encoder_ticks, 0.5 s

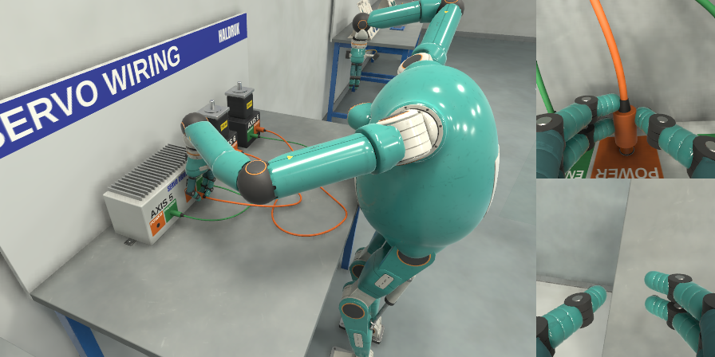R joints 66 127 -61 123 114 -77 -87, 269 -470 194, 0 0 -100, -23 97 0, 32, tips 0 -25 146, 12 24 147, -12 24 146. L joints 69 55 -52 81 77 -90 -60, 551 279 52, 6 -2 -100, 10 99 -1, 11, tips 0 15 145, 12 -12 146, -12 -15 146. Torso joints 479. Base. Camera 20 980 699, 33 -75 -57, -92 -40 0
2795,3492,1357,3451,3350,1167,1053,32,0,-25,146,12,24,147,-12,24,146,2836,2679,1457,2964,2920,1021,1370,11,0,15,145,12,-12,146,-12,-15,146,479,0,0,2048

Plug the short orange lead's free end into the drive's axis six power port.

2794,3489,1358,3449,3350,1165,1054,32,0,-25,146,12,24,147,-12,24,147,2851,2656,1453,2911,2915,1024,1343,0,0,-6,134,12,3,139,-12,2,139,479,0,0,2048
